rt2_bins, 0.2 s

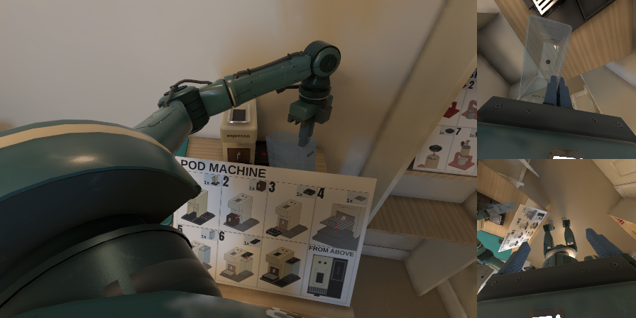R 411 -64 631, 0 0 -100, 0 -100 0, 110. L 521 321 229, -1 -5 -100, 100 3 -1, 3. Base. Head 50 41. Camera 83 65 586, 48 58 -66, 77 -64 0

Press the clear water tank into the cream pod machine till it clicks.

0 128 128 128 128 128 128 0 143 136 125 143 127 82 255 128 128 128 128 128
